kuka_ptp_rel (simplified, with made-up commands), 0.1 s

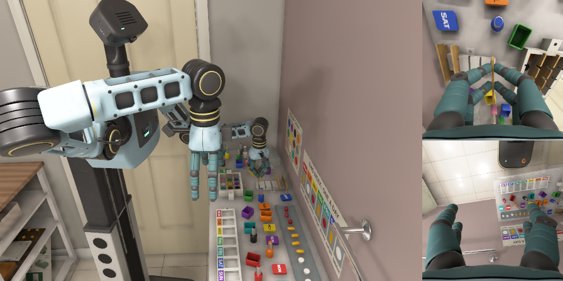R joints -2 122 23 118 -53 91 126, 364 -305 456, 0 0 -100, 0 100 0, 112, tips 19 -66 131, 19 66 131, -19 66 131, -19 -66 131. L joints 18 17 -11 90 20 -104 25, 480 261 89, 1 0 -100, -97 -24 -1, 0, tips 19 7 130, 19 -7 131, -19 -6 131, -19 8 131. Torso joints 865. Base. Camera 468 -841 831, -15 87 -46, 99 14 -5

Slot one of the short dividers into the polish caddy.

L: PTP_REL {A1 -1.31, A2 -0.65, A3 1.23, A4 1.58, A5 -0.99, A6 -0.68, A7 3.53}
